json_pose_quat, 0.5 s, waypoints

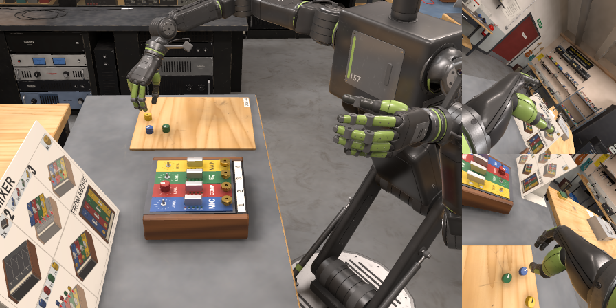R 509 -456 128, 2 1 -100, 90 43 3, 36, tips 15 21 124, 24 72 125, 6 72 125, -10 41 66, -21 39 59. L 469 254 420, 63 -77 9, -76 -64 -13, 96, tips 15 12 123, 21 -106 124, 4 -106 125, -13 -107 122, -28 -104 102. Base. Camera 1007 710 782, -47 -69 -55, -83 56 2
{"right": {"position": [0.509, -0.456, 0.128], "rotation": [0.008, 0.532, 0.847, 0.010], "gripper": 0.036, "thumb": [0.015, 0.021, 0.124], "index": [0.024, 0.072, 0.125], "middle": [0.006, 0.072, 0.125], "ring": [-0.010, 0.041, 0.066], "little": [-0.021, 0.039, 0.059]}, "left": {"position": [0.469, 0.254, 0.420], "rotation": [0.271, 0.588, -0.329, 0.687], "gripper": 0.096, "thumb": [0.015, 0.012, 0.123], "index": [0.021, -0.106, 0.124], "middle": [0.004, -0.106, 0.125], "ring": [-0.013, -0.107, 0.122], "little": [-0.028, -0.104, 0.102]}, "base": [0.000, 0.000, 0.000]}

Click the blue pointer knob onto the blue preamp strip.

{"right": {"position": [0.495, -0.495, 0.067], "rotation": [-0.008, 0.482, 0.876, 0.005], "thumb": [0.015, 0.022, 0.125], "ring": [-0.010, 0.041, 0.067]}, "left": {"position": [0.469, 0.254, 0.419], "rotation": [0.272, 0.588, -0.329, 0.687]}, "base": [0.000, 0.000, -0.001]}
